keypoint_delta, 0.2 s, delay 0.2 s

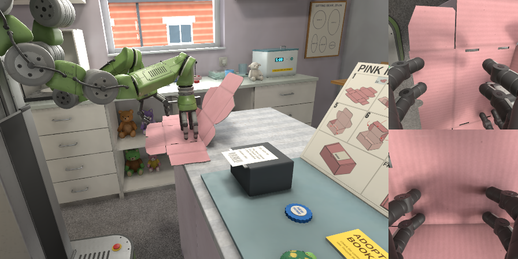R -39 341 891, 1 100 0, -18 0 98, 80, tips 18 -48 147, 18 48 147, -18 48 147, -18 -48 147. L -174 301 980, 30 95 3, 94 -30 16, 72, tips 19 44 147, 18 -44 146, -18 -44 146, -18 45 147. Base. Camera 1208, -2 35 94, 100 5 0

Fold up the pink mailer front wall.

R499513499499500494497501503t500500500i500500501m500500500r500503502 L471539473506497505498501504i500501500m500501500r500501500 B500500500
